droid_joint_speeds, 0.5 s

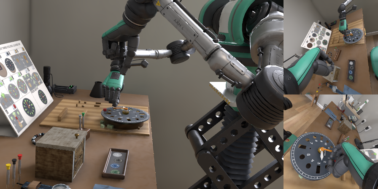R joints 37 50 -48 105 81 -63 -45, 425 -123 847, 1 1 -100, 17 99 1, 0, tips 17 35 106, 19 57 107, 6 44 70, -10 41 63, -21 40 57. L joints 26 58 -1 124 87 -89 -15, 401 234 1062, 0 0 -100, -57 82 0, 0, tips 14 -41 123, 18 -52 126, 6 -44 68, -10 -42 60, -21 -40 54. Torso joints 291. Base. Camera 386 1011 1206, -5 -97 -26, -99 3 10

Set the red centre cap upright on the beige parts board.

[0.24, -0.35, -0.09, -0.63, 0.17, -0.32, -0.73, 0.88, 0.000, -0.002, 0.000, 0.000, 0.005, 0.001, 0.000, 0.000, 0.005, 0.000, 0.001, 0.000, -0.001, -0.002, 0.004, 0.00, 0.00, 0.00, 0.00, 0.00, 0.00, 0.00, 1.00, 0.000, 0.000, 0.000, 0.000, 0.000, 0.000, 0.000, 0.000, 0.000, 0.000, 0.000, 0.000, 0.000, 0.000, 0.000, 0.000, 0.000, 0.000, 0.000]
